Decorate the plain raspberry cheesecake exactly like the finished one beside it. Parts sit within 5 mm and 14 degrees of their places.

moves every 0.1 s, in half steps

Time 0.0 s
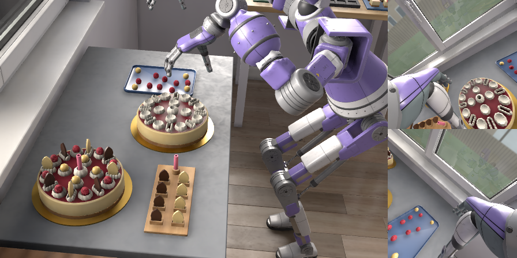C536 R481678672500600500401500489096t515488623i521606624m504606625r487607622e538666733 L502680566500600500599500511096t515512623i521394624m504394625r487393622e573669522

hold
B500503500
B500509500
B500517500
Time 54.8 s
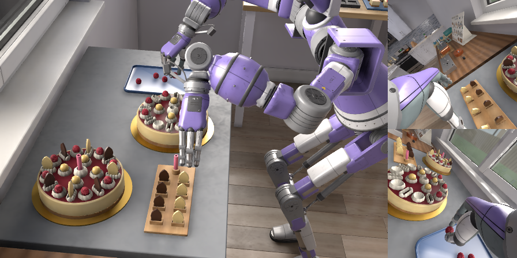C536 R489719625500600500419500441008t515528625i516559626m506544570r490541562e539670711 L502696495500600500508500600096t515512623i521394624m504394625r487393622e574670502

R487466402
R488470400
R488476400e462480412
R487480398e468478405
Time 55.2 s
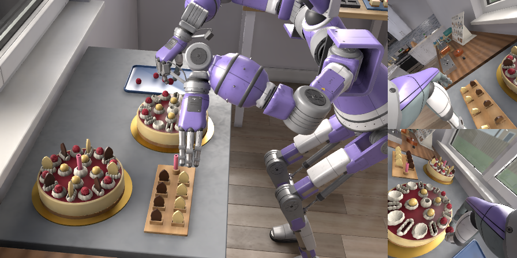C536 R486713603501600500419501441008t515528625i516559626m506544570r490541562e529666692 L502696495500600500508500600096t515512623i521394624m504394625r487393622e574670502

R486484396
R485488399
R487496398
R486496396
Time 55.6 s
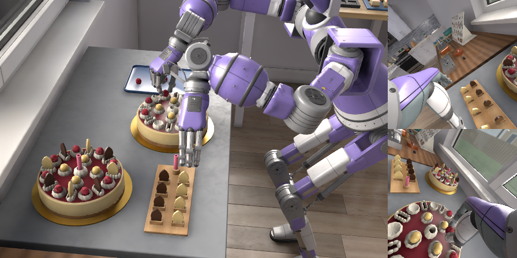C536 R483710580501600500419501441008t515528625i516559626m506544570r490541562e525664670 L502696495500600500508500600096t515512623i521394624m504394625r487393622e574670502

R486502396
R487508402
R488518419
R491526442
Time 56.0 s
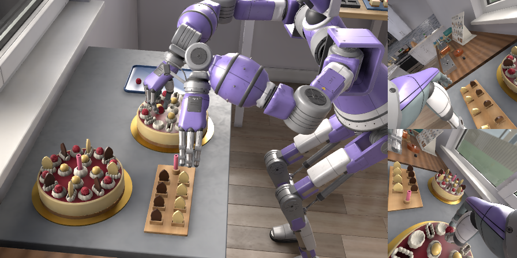C536 R481713560501600500420501441008t515528625i516559626m506544570r490541562e527666647 L502696494500600500508500600096t515512623i521394624m504394625r487393622e574670502

R496520472
R498508494
hold
hold
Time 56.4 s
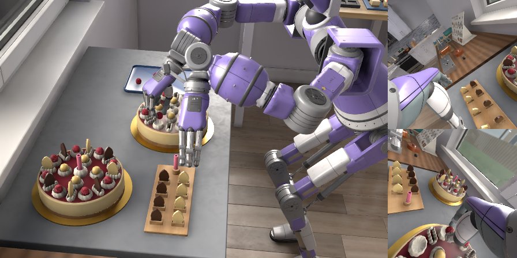C536 R480715558500600500419500441008t515528625i516559626m506544570r490541562e528667643 L502696495500600500508500600096t515512623i521394624m504394625r487393622e574670502

R500500500t501504499i500497499m500500499r500500499
hold
R497506499
R493516494
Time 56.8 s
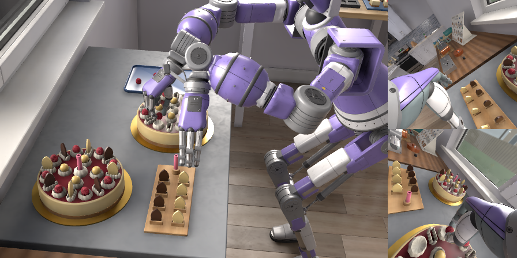C536 R480716558500600500419500441008t516528625i516559626m506544569r490541562e528668643 L502696495500600500508500600096t515512623i521394624m504394625r487393622e574670502

R495524491
R498522494
R500514500
hold
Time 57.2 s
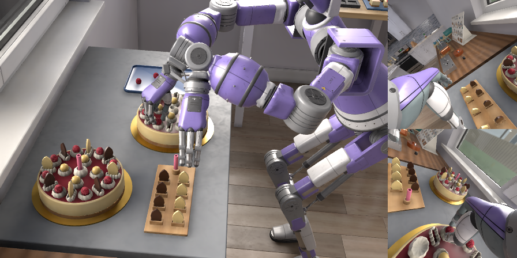C536 R480720557500600500419500441008t516528625i516559626m506544569r490541562e528670641 L502696495500600500508500600096t515512623i521394624m504394625r487393622e574670502

hold
hold
Rt500502500i500498500
R498502501t499500500i500499500
Rt500499500i500501500
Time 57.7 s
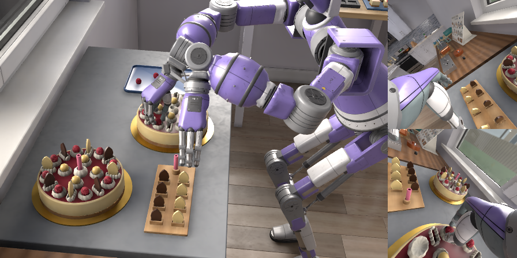C536 R479720557500600500419500441009t515528625i515560626m506544569r490541562e528670641 L502696495500600500508500600096t515512623i521394624m504394625r487393622e574670502

Rt500498500i500502500
Rt501498500i500503500
R501496502t500497500i499503500
R501478513t500493500i499511500m500500502r500500502
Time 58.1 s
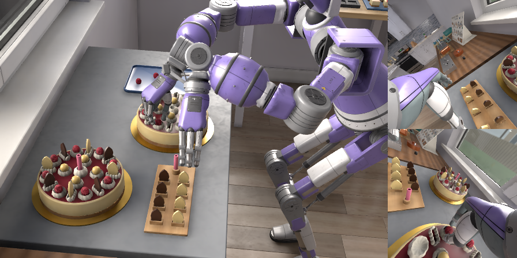C536 R480719557500600500419500441014t516524625i515563626m506544569r490541562e528670641 L502696495500600500508500600096t515512623i521394624m504394625r487393622e574670502

R501460530t500492499i500512499r500500503
R502464561t500496499i500509499m500499503r500500503
R501482592m500500502r500500502
R500492607m500500503
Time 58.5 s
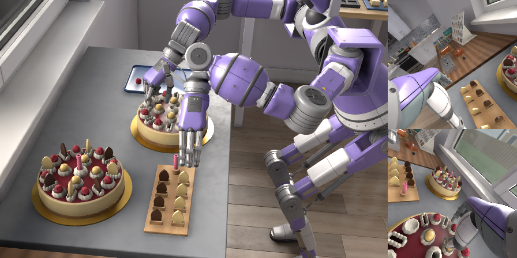C536 R480713573500600500419500441024t516519624i515574625m506543573r490541565e525666656 L502696495500600500508500600096t515512623i521394624m504394625r487393622e574670502

R501500609r500500501
R502504606
R501508609
R501510609
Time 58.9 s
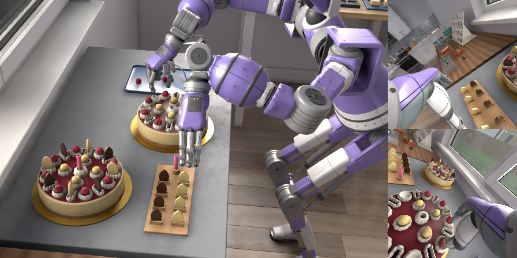C536 R480714597500600500419499441024t516519624i515574625m506543574r490541566e526666679 L502696495500600500508500600096t515512623i521394624m504394625r487393622e574670502

R501512609
R502514606
R502518606
R502522606
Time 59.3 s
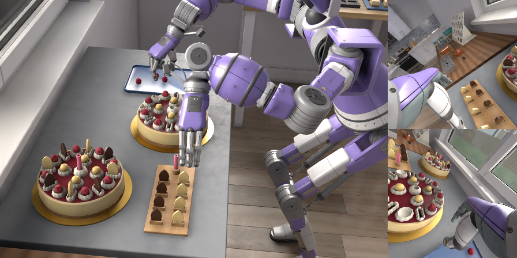C536 R480717621500600500419500441024t516519624i515574625m506543574r490541566e533669701 L502696495500600500508500600096t515512623i521394624m504394625r487393622e574670502

R501524604
R499530605e548510571
R500536596e546510560
R499542577
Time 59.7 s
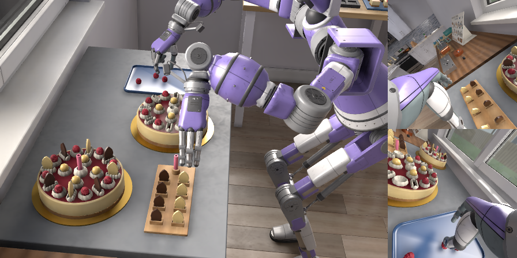C536 R480724643500600500419500441024t516519624i515574625m506543574r490541566e543672717 L502696495500600500508500600096t515512623i521394624m504394625r487393622e574670502

R501544549
R501530525
hold
R500500500
hold
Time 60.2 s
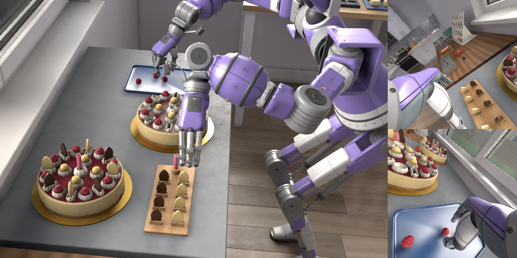C536 R480729647500600500419500441024t516519624i515574625m506543574r490541566e547675720 L502696495500600500508500600096t515512623i521394624m504394625r487393622e574670502

R500502500t500502500i500498500
R499512498t500504500i500496500
R500524496i500496500
R500526496t499503500i500496500
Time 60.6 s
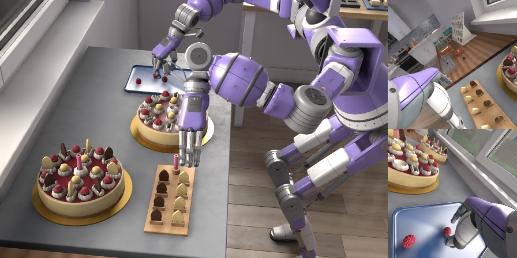C536 R480733647500600500420500441019t516523624i515570625m506543574r490541566e546676720 L502696495500600500508500600096t515512623i521394624m504394625r487393622e574670502

R500524500t499503500i500496500
R500516500i500496500
R500510500t500503500i500496500
Ri500496500
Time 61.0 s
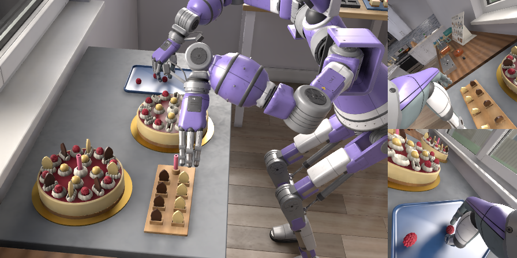C536 R480736647500600500419500441014t515526624i515566625m506543574r490541566e546678720 L502696495500600500508500600096t515512623i521394624m504394625r487393622e574670502

Rt500503500i500496500
Rt500503500i500496500
R500496500t500503500i500495500
R500474496t500503500i500495500
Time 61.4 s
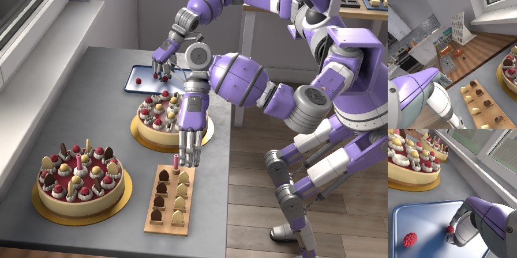C536 R480735647500600500419500441009t515528624i515562626m506543574r490541566e546678720 L502696495500600500508500600096t515512623i521394624m504394625r487393622e574670502

R502448489t500501500i500498499
R507436463t500503500i500497499m500500498r500500499
R512438436t500505499i500496499m500500497r500500497
R514448418m500500497
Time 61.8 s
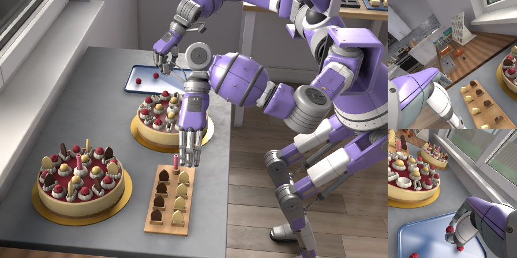C536 R482722637500600500419500441008t515529624i515560626m506544572r490541564e543673716 L502696495500600500508500600096t515512623i521394624m504394625r487393622e574670502

R517456408m500500497r500500497
R518468406
R518472406
R517476404e464478432
